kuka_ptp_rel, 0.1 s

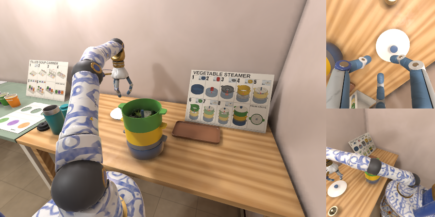R joints -35 57 -40 38 34 96 2, 611 239 169, -7 2 -100, 98 17 -7, 50, tips 0 -33 146, 29 17 147, -29 16 146. Torso joints 436. Base. Camera -88 -261 540, 81 29 -51, 32 -95 -3

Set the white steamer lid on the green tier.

PTP_REL {A1 0.50, A2 2.59, A3 0.70, A4 -2.43, A5 0.44, A6 -1.89, A7 0.58}
GRIP(50.1)
